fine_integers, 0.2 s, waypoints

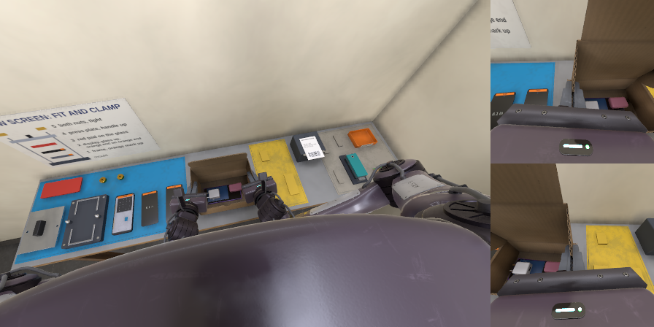R 419 -96 133, 86 10 -51, 14 -99 3, 2. L 417 121 134, 86 -8 -50, -11 -99 -3, 2. Base. Head -11 61. Camera 118 -13 795, 47 -10 -88, -20 -98 0
41897,-9628,13315,-26849,-2066,-15375,217,41726,12079,13420,26919,-1747,15481,218,0,0,0,-1993,10702

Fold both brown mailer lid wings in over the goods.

41324,-9010,12634,-26251,-378,-16941,33,41154,11499,12749,26427,-133,17008,26,-19,9,-1,-1997,10685
